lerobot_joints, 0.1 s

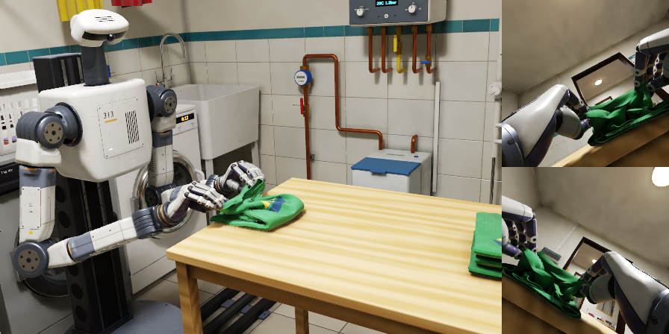R joints -2 16 -28 118 -104 -17 112, 536 -63 853, 93 29 -21, 20 7 98, 0, tips 16 40 123, 21 50 126, 3 45 124, -13 47 122, -28 49 110. L joints -9 0 -14 118 -40 6 40, 536 75 853, 93 -29 -21, -20 6 -98, 0, tips 14 -36 123, 21 -50 126, 4 -49 126, -12 -47 122, -28 -49 109. Torso joints 543. Base. Camera 1324 -1048 1314, -55 78 -28, 83 56 -7
{"right_j1.pos": -1.7, "right_j2.pos": 16.3, "right_j3.pos": -28.4, "right_j4.pos": 117.6, "right_j5.pos": -103.7, "right_j6.pos": -17.2, "right_j7.pos": 111.6, "right_grip.pos": 0, "right_thumb_x.pos": 15.9, "right_thumb_y.pos": 40.0, "right_thumb_z.pos": 123.3, "right_index_x.pos": 21.5, "right_index_y.pos": 50.2, "right_index_z.pos": 125.6, "right_middle_x.pos": 2.7, "right_middle_y.pos": 45.3, "right_middle_z.pos": 124.5, "right_ring_x.pos": -12.9, "right_ring_y.pos": 46.6, "right_ring_z.pos": 122.0, "right_little_x.pos": -27.7, "right_little_y.pos": 48.8, "right_little_z.pos": 109.6, "left_j1.pos": -8.8, "left_j2.pos": 0.0, "left_j3.pos": -13.6, "left_j4.pos": 118.3, "left_j5.pos": -40.4, "left_j6.pos": 6.4, "left_j7.pos": 39.7, "left_grip.pos": 0, "left_thumb_x.pos": 14.2, "left_thumb_y.pos": -35.9, "left_thumb_z.pos": 123.3, "left_index_x.pos": 21.4, "left_index_y.pos": -49.9, "left_index_z.pos": 125.5, "left_middle_x.pos": 4.3, "left_middle_y.pos": -48.5, "left_middle_z.pos": 125.8, "left_ring_x.pos": -12.4, "left_ring_y.pos": -47.2, "left_ring_z.pos": 121.8, "left_little_x.pos": -28.0, "left_little_y.pos": -49.2, "left_little_z.pos": 109.2, "t1.pos": 542.6, "forward.pos": 0.0, "left.pos": 0.0, "turn_left.pos": 0.0}

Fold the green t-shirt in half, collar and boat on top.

{"right_j1.pos": -1.7, "right_j2.pos": 16.2, "right_j3.pos": -28.4, "right_j4.pos": 117.6, "right_j5.pos": -103.7, "right_j6.pos": -17.1, "right_j7.pos": 111.5, "right_grip.pos": 0, "right_thumb_x.pos": 19.4, "right_thumb_y.pos": 69.9, "right_thumb_z.pos": 107.8, "right_index_x.pos": 18.4, "right_index_y.pos": 29.4, "right_index_z.pos": 115.5, "right_middle_x.pos": 5.1, "right_middle_y.pos": 38.7, "right_middle_z.pos": 120.0, "right_ring_x.pos": -12.9, "right_ring_y.pos": 48.1, "right_ring_z.pos": 122.0, "right_little_x.pos": -28.2, "right_little_y.pos": 49.8, "right_little_z.pos": 109.6, "left_j1.pos": -8.8, "left_j2.pos": 0.0, "left_j3.pos": -13.6, "left_j4.pos": 118.4, "left_j5.pos": -40.4, "left_j6.pos": 6.3, "left_j7.pos": 39.7, "left_grip.pos": 0, "left_thumb_x.pos": 19.4, "left_thumb_y.pos": -67.6, "left_thumb_z.pos": 108.0, "left_index_x.pos": 18.4, "left_index_y.pos": -29.2, "left_index_z.pos": 115.3, "left_middle_x.pos": 4.9, "left_middle_y.pos": -37.6, "left_middle_z.pos": 119.6, "left_ring_x.pos": -12.3, "left_ring_y.pos": -47.7, "left_ring_z.pos": 121.7, "left_little_x.pos": -27.9, "left_little_y.pos": -49.5, "left_little_z.pos": 109.2, "t1.pos": 542.6, "forward.pos": 0.0, "left.pos": 0.0, "turn_left.pos": 0.0}
